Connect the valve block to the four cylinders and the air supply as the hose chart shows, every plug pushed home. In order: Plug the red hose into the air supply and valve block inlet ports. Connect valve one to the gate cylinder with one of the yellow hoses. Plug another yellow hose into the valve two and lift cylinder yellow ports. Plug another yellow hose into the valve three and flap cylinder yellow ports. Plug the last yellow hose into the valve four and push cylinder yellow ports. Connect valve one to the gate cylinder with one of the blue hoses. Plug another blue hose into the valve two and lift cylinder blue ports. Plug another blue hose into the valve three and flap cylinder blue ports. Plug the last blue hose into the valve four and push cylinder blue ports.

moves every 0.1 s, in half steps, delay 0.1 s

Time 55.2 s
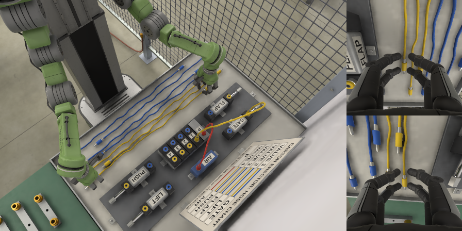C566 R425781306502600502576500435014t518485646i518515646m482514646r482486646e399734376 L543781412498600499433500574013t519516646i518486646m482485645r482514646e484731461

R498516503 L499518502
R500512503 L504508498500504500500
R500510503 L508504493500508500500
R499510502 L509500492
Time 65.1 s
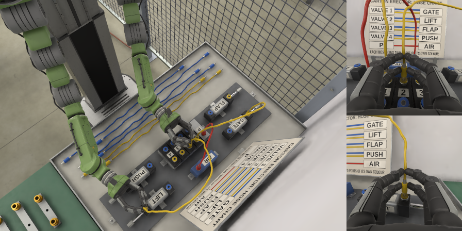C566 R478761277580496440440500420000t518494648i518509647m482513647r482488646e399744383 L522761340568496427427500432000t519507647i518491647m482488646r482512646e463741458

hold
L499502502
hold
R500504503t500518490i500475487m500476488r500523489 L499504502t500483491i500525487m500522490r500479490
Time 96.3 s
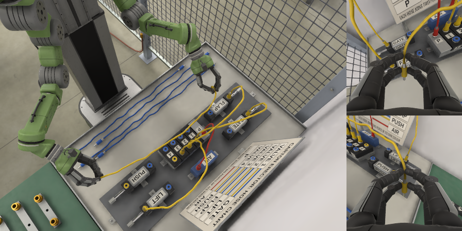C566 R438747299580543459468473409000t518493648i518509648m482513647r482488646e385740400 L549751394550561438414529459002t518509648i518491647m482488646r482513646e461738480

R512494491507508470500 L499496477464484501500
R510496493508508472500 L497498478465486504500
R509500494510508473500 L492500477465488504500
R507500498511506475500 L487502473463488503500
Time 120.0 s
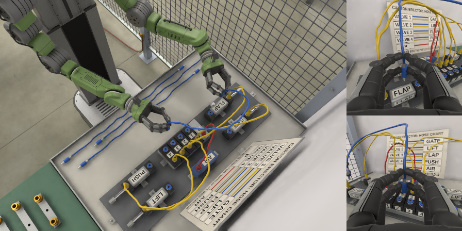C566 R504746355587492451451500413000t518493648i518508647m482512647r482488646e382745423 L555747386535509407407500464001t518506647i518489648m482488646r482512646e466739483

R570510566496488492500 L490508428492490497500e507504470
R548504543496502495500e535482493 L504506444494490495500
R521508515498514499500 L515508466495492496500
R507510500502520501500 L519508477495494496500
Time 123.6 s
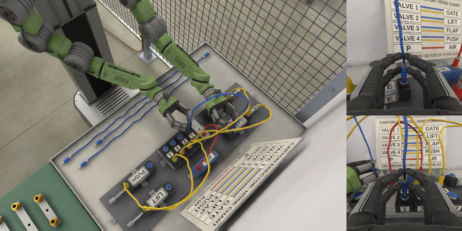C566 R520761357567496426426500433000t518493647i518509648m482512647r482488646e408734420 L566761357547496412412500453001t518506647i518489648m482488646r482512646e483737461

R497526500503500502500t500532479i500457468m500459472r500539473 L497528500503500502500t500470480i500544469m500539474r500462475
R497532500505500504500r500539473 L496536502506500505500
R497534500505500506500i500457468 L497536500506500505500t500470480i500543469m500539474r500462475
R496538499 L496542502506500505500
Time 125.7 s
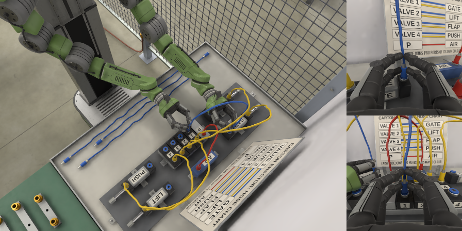C566 R521764357567499426426500433000t518494647i518508647m482512646r482489646e408734420 L566764357547499411411500453000t518506647i518490648m482488646r482511645e483737462

R495498504t500503495i500491493m500489494r500510495 L495496504t500497496i500511493m500511495r500491496
R490496507498498499500t500490499i500508499m500504500r500495500 L492496511t500511499i500494498m500496500r500505500
R477490518498486499500t501489499i500511499m500506500r500493500 L480490535500502500500t500512500i500492499m500494501r500507501
R465484531498474499500t501489501i500512501m500506501r500493501 L466484560500506500500t500512501i500491500m500494500r500507501
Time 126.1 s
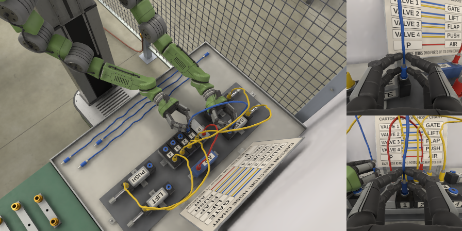C566 R519763359570498429429500430011t518486646i518513646m482515646r482485646e405735421 L565763359546498411411500454011t518514646i518487646m482485646r482515646e480739465

R460486535494466501500t500495501i500507501r500496501 L459484569501510498500t500505501i500495501r500504501
R467486528489464502500t500499500i500502500m500501500 L464484563502512494500t500501500m500499500
R478492516482466507500t500501500i500499500 L470490548506514492500t500499500
R490496507479470512500 L473494537510514490500
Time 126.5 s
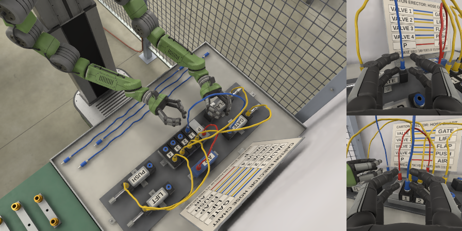C566 R513759365586495449448493415022t519481646i518519647m482518647r482481647e390741422 L557760373539499408408504461021t518519647i518482647m482482646r482519647e472745476

R493498500479478519500t500501500 L468492536517514490500t500499500
R491494498479488525500 L465492541524516491500
R490490497480492530500 L465490544527516490500
R488490496485492534500 L465490544529516491500
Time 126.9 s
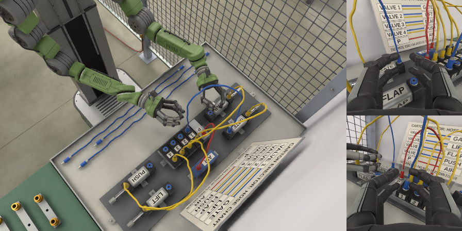C566 R512759365591504459462472412020t519482646i518518647m482518647r482481647e385746423 L550759381529512405405516473020t518518647i518482647m482482647r482519647e466745482

R488492493487490535500 L470492538530514492500
R488492489487486535500 L478494533530514492500
R486494485488484533500 L485494527530514492500
R480494480486484532500 L492496521529512491500
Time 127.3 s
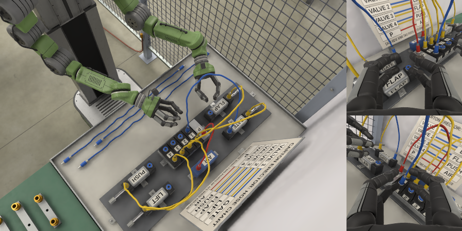C566 R509758363591524466479455413020t519482646i518518647m482518647r482481647e385745422 L545758389521532408404526487020t518518647i518482647m482482647r482519647e464744485

R472494474485484534500 L498496516528510493500
R464496471485486534500 L502498514529510494500
R459498465487490535500 L509498514530508492500
R454504458487492535500 L511502515532508491500
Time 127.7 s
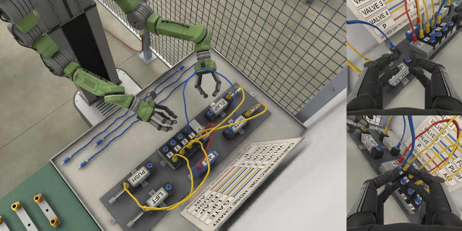C566 R502758356586543471501443418020t519482646i518518647m482518647r482481647e386743419 L546758392518550415406533500020t518518647i518482647m482482647r482519647e468741483

R449506455487494538500e511492481 L514506515533510492500
R443510453489498539500e513492479 L515508516532510494500
R441512449489500539500e514490478 L515512516532512494500
R437514447492498538500 L514512515534512495500
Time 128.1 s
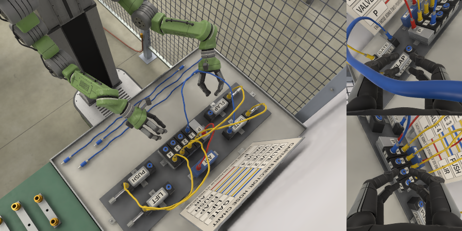C566 R490761346572562469520439423020t519482646i518518647m482518647r482481647e388741415 L549761396515567428408536515020t518518647i518482647m482482647r482519647e475736479

R439514448493496540500 L512514514535512493500
R438514449496496539500 L509514514535514493500
R429514451499494539500 L503514520535514496500
R420514454500494540500 L496512529534514498500
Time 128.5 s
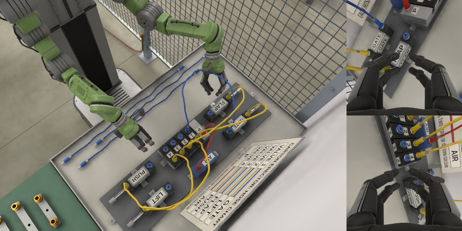C566 R476765335553579470540445427020t519482646i518518647m482518647r482481647e391737409 L552765400511583446412534533020t518518647i518482647m482482647r482519647e481732474

R410512461502496538500 L485510541534516498500
R400512471504496535500 L475510551533516499500
R394510479509496532500 L466510560530516500500
R392510485512496531500 L461510563529516501500
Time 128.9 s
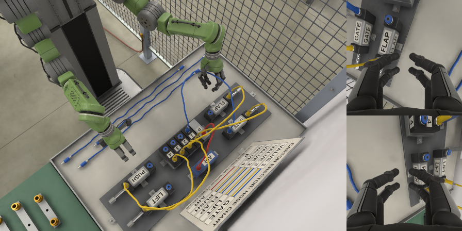C566 R454768328533591474555459427020t519482646i518518647m482518647r482481647e390734404 L547768411507594465417525550020t518518647i518482647m482482647r482519647e480730473

R391512490513496529500 L457510565530516502500
R394514492516494529500 L454512566531516505500
R400514494521490528500 L455514561530518507500
R408514494525488526500 L459516556528520506500
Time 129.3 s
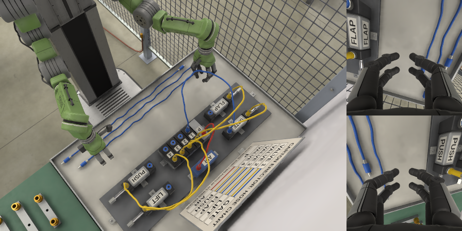C566 R431771326514598487566480427020t519482646i518518647m482518647r482481647e388730400 L538771425502599486424511564020t518518647i518482647m482482647r482519647e475729476

R416518496523494522500 L461518550521516505500
R425518497520498517500 L461520546514512505500
R453512500515500511500 L475514531508506503500
R482502501 L488504513
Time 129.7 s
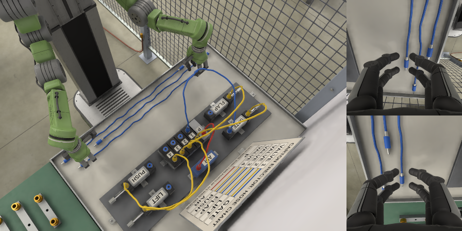C566 R416774326503600502569499428020t519482646i518518647m482518647r482481647e386727395 L531774434499600497430502572020t518518647i518482647m482482647r482519647e470731479

L498500503502500501500
hold
hold
hold
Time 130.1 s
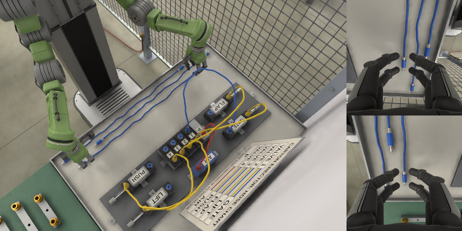C566 R416775326502600502569500428020t519482646i518518647m482518647r482481647e387727395 L531774435498600498430501572020t518518647i518482647m482482647r482519647e470730479

R499498504 L498498503
R498498506 L496498505
hold
hold
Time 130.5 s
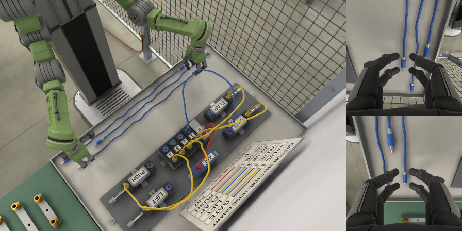C566 R415774326502600502569500428020t519482646i518518647m482518647r482481647e386727395 L530774435498600498430501572020t518518647i518482647m482482647r482519647e469730479

hold
hold
R502516501500502500500t500501499i500498499m500498499r500503499 L500516500502500501500t500498499i500503499m500502499r500498499
R503532502t500507497i500489496m500489496r500511496 L501534498t500493498i500510497m500510497r500490497
R502536501498502499500t500502500i500496499m500496499r500504499 L501538498t500498499i500504499m500503499r500496499
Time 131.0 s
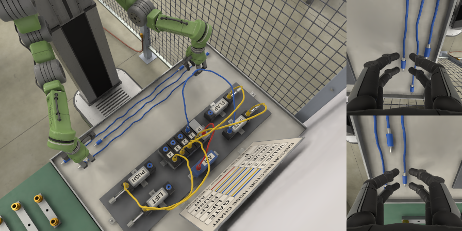C566 R416778326502600502568501427015t519484645i518515645m482515645r482485646e387728395 L531778435498600498430499572015t518515646i518485646m482485646r482516646e470732479

R500532500t500508498i500488496m500488496r500512496 L503532500t500493497i500510496m500510496r500489496
R499524502t500497502i500505502m500505502r500496502 L500524503t500503502i500496502m500496502r500504502
R499516502r500495502 L498516503t500503502
R499512502 L499512502
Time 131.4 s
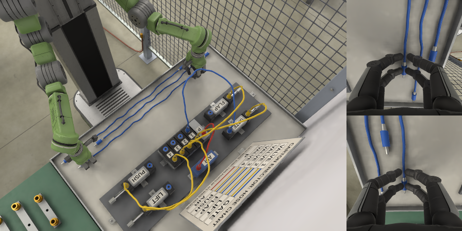C566 R416784326502600502568500427012t519485646i518513645m482513645r482487645e386731396 L531784435498600498430500572012t518515646i518487646m482486646r482514646e470734479

R499510502 L499512502
R499510502 L499510502i500499500
R499510502 L499508502
L499508502
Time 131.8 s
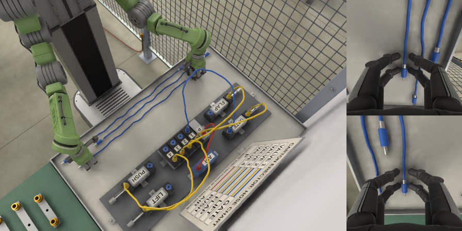C566 R416786326502600501568499427016t519484647i518516646m482516646r482484646e386731396 L531786435498600498430500572016t518516647i518484647m482484647r482516646e469734479

Rm500500501
Rr500499501
hold
Rt500503500i500498501m500498501r500501501 Lt500497500i500503500m500502500r500498500
Rt500505500i500496500m500496500r500504500 Lt500495500i500505500m500504500r500496500
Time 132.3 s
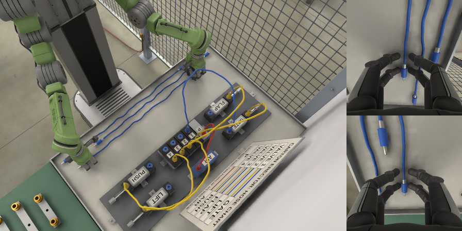C566 R416786326502600501568499427016t519484647i518516646m482515647r482484646e386731396 L531786435498600498430500572015t518515647i518484647m482484646r482517646e470735479

Rt500505500i500495500m500495500r500504500 Lt500495500i500505500
Rt500505500i500495500m500495500r500505500 Lt500495500i500505500m500504500r500496500
Rt500505500i500495500m500499500r500499500 Lt500495500i500505500m500499500r500501500
Rt500505500i500495500m500501500 Lt500495500i500505500
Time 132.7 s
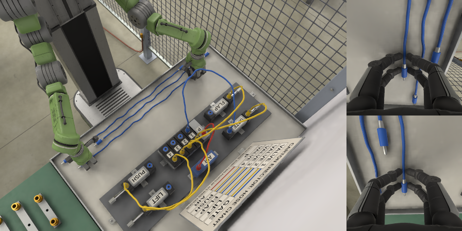C566 R416786326502600501568499427004t519490647i518511647m482513647r482486647e386731396 L531786435499600498430500572004t518510647i518490647m482487646r482515646e470735479

Rt500505500i500495500 Lt500494499i500506499
Rt500506499i500494499 Lt500493499i500507499
Rt500507499i500493499 Lt500495499
Rt500505498i500493498m500496499r500503499 Lt500493497i500509496m500506498r500495498
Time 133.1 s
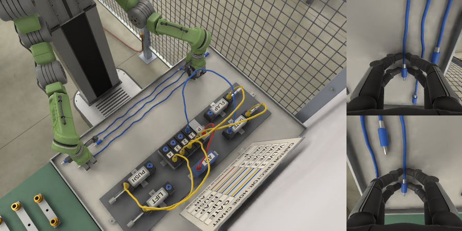C566 R416786326503600501568499427002t519492648i518510648m482514647r482485646e386731396 L531785435498600498430500572003t518509648i518490648m482485646r482516646e470734479

R500508503t500510495i500487494m500489496r500510496 Lt500488495i500515493m500512496r500488496
Rt500514493i500480491m500483493r500516494 Lt500485492i500520489m500517493r500483493
Rt500515493i500479490m500483493r500517494 Li500520490r500484494
Rm500483493r500516494 Lt500485493
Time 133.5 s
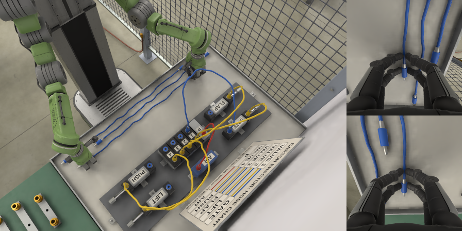C566 R416786326503600501568499427002t519492648i518510648m482512646r482487646e386731396 L531786435498600498430500572002t518509647i518490647m482488646r482513645e470734479

hold
hold
R507472498500506497500e501500498 L502472494500494497500
R510440493496512492500e501490496 L507440488496484495500e505488494
R512432487492518487500e500490497 L510432483492476491500e504484495
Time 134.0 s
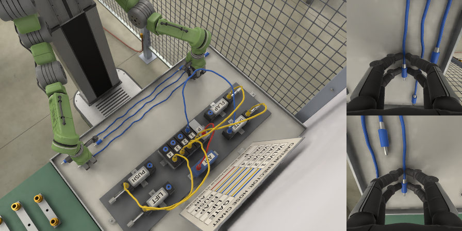C566 R417782325504600501566498425001t519492648i518509648m482512646r482488646e386730396 L532782433499600497428501569002t518509648i518491647m482488646r482513646e470733478

R512444491493522482500e498500499 L509446484490470490500e500486497
R514450488494524478500 L510454483487466491500
R513454485495524476500 L513460482483466490500
R516456482495524474500 L515462479481468489500
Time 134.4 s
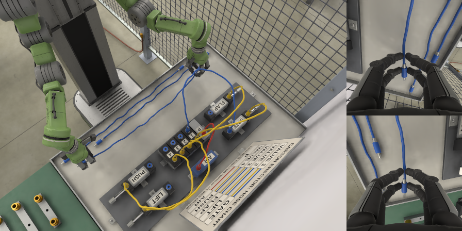C566 R421770322517598494552486416001t519492648i518509648m482512646r482488646e385730396 L535771429507599490415512551002t518509648i518491647m482488646r482513646e469731479

R520458483494522471500 L518464476481468489500
R520462483494522471500 L516468475478470489500
R520462483494520468500 L515470476477472488500
R519466484495520466500 L512472477477472488500
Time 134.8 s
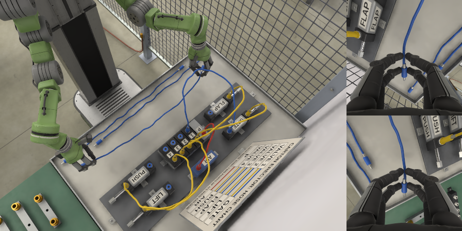C566 R426761317536592486532473409001t519492648i518509648m482512646r482488646e382730396 L539763423519596478407525527002t518509648i518491647m482488646r482513646e468731479

R518470486495520466500 L511474475475472489500
R518476486498518466500 L511478475473474490500
R518478486498516466500 L511482475472476491500
R518480489499516464500 L508484476472478491500
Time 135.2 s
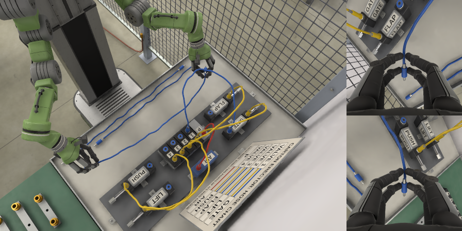C566 R430755314555580477512466407001t519492648i518509648m482512646r482488646e380732399 L542758417532588466406535502002t518509648i518491647m482488646r482513646e465734481

R517484490499514464500 L507486478470478490500
R515484489500514466500 L507486480469478492500
R514484491502514464500 L507486480468478494500
R514486491503512465500 L508488476468480494500
